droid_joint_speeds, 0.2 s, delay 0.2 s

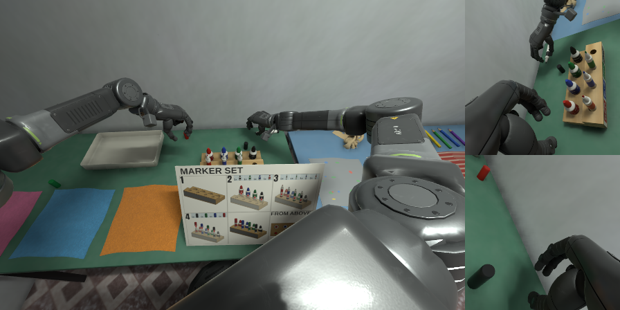R joints 61 66 -96 77 23 -5 56, 547 -443 71, 31 -5 -95, 92 26 29, 30, tips 15 24 124, 24 69 125, 6 69 125, -10 40 66, -22 40 59. L joints 91 4 -103 59 121 -48 -39, 533 -105 223, 0 0 -100, -14 99 0, 30, tips 15 -24 124, 24 -70 126, 7 -69 126, -10 -40 66, -21 -39 59. Torso joints 393. Base. Head -30 52. Camera 58 -41 678, 53 -31 -79, -50 -87 0

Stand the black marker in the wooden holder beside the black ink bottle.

[0.20, -0.09, -0.20, -0.08, 0.45, -0.43, 0.13, 0.68, 0.000, 0.000, 0.000, 0.000, 0.000, 0.000, 0.000, 0.000, 0.000, 0.000, 0.000, 0.000, 0.000, 0.000, 0.000, 0.00, 0.00, 0.00, 0.00, 0.00, 0.00, 0.00, 0.68, 0.000, 0.000, 0.000, 0.000, 0.000, 0.000, 0.000, 0.000, 0.000, 0.000, 0.000, 0.000, 0.000, 0.000, 0.000, 0.000, 0.000, 0.000, 0.00, 0.00, 0.00]
